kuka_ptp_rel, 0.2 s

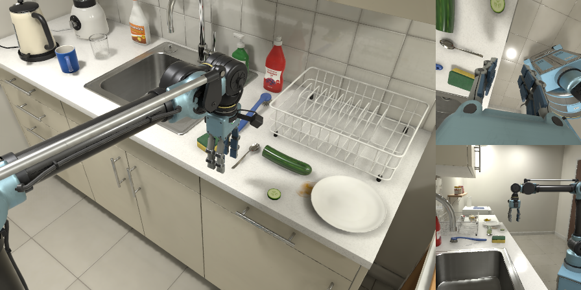R joints -36 4 92 0 90 77, 726 342 133, -1 0 -100, -65 -76 0, 56. Camera 607 -348 793, 11 74 -66, 99 -15 0

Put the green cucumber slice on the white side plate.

PTP_REL {A1 3.40, A2 3.10, A3 1.16, A4 -0.10, A5 -0.49, A6 0.06}
